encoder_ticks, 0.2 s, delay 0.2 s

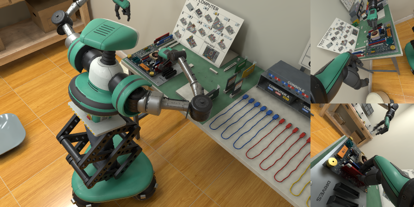R joints 103 57 -80 126 99 -42 -25, 458 -4 906, 26 26 -93, 2 96 28, 1, tips 14 40 125, 23 56 126, 7 57 125, -10 43 56, -22 42 51. L joints 1 97 43 98 127 -88 -41, 456 366 1024, 0 0 -100, -49 87 0, 28, tips 15 -17 124, 15 -77 126, 7 -43 74, -10 -40 66, -21 -39 59. Torso joints 126. Base. Camera -412 -952 1964, 43 51 -74, 76 -65 -1
3219,2695,1141,3481,3172,1565,1762,1,14,40,125,23,56,126,7,57,125,-10,43,56,-22,42,51,2059,3147,2534,3167,3495,1044,1584,28,15,-17,124,15,-77,126,7,-43,74,-10,-40,66,-21,-39,59,126,0,0,2048

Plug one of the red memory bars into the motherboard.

3221,2702,1148,3481,3183,1556,1757,6,14,37,125,23,58,126,7,59,125,-10,43,55,-21,42,51,2059,3147,2534,3167,3495,1044,1584,28,15,-16,124,15,-77,126,7,-43,74,-10,-40,66,-22,-39,59,126,0,0,2048
